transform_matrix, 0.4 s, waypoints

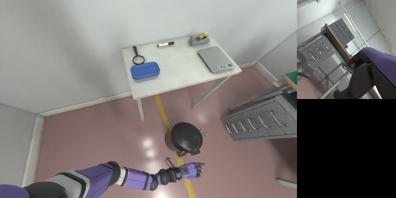R 492 -137 497, 80 -21 -57, 60 13 79, 44, tips 15 5 122, 15 90 122, 6 37 87, -9 32 78, -19 32 70. Base. Camera 217 59 1268, 12 42 -90, 96 -28 0
matrix: 0.088 0.596 0.798 0.492 0.970 0.132 -0.206 -0.137 -0.228 0.792 -0.566 0.497; gripper: 0.044; thumb: 0.015 0.005 0.122; index: 0.015 0.090 0.122; middle: 0.006 0.037 0.087; ring: -0.009 0.032 0.078; little: -0.019 0.032 0.070
base: 0.000 0.000 0.000

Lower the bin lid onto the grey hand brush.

done
